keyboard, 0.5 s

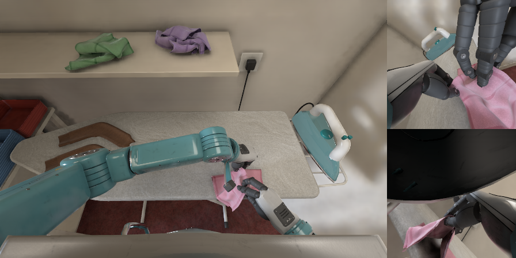R 139 490 146, -41 66 63, -36 -75 55, 0, tips 14 38 125, 22 49 125, 2 48 126. L 149 534 227, 0 100 0, -91 0 -42, 0, tips 16 -38 126, 22 -52 126, 6 -51 126. Base. Head 0 54. Camera 1463, 0 81 58, 100 0 0

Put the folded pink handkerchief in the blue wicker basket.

R> r2 q1 L> d1 r23 w4 e4
